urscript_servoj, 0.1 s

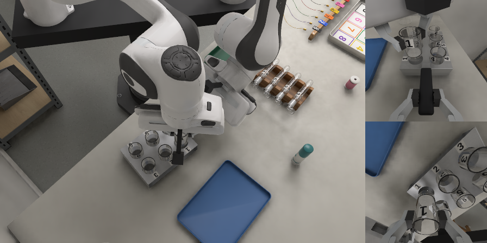R joints 17 54 23 65 -20 65 -126, 715 39 901, 0 0 -100, -24 -97 0, 36. L joints 8 30 11 119 117 37 29, 646 103 861, 45 -76 -47, -86 -51 0, 20. Camera 1028 -18 1589, -44 9 -89, 17 99 1
servoj([0.2967, 0.9391, 0.4041, 1.1287, -0.3539, 1.1381, -2.2007]) # right
rq_move(141) # right
servoj([0.1369, 0.5168, 0.1913, 2.0756, 2.0446, 0.6529, 0.5044]) # left
rq_move(192) # left

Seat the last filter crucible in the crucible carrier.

servoj([0.2973, 0.9448, 0.4026, 1.1291, -0.3551, 1.1323, -2.1997]) # right
rq_move(170) # right
servoj([0.1373, 0.5168, 0.1914, 2.0750, 2.0457, 0.6525, 0.5038]) # left
rq_move(255) # left
